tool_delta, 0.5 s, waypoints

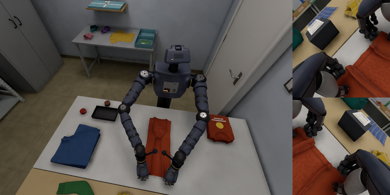R 12 1091 189, 5 100 3, 15 2 -99, 29, tips 15 24 125, 21 68 125, 4 67 125, -12 68 121, -28 69 109. L 162 1091 165, -4 100 4, 45 -2 89, 26, tips 14 -24 125, 21 -65 126, 4 -67 125, -12 -66 122, -27 -74 110. Base. Camera 1908, 1 78 63, 100 -2 0

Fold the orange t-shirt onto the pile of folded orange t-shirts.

R500497502500500500484t500509500i500492500m500490500r500492500l500490500 L499502502500500500481t500491500i500512500m500510500r500511500l500508500
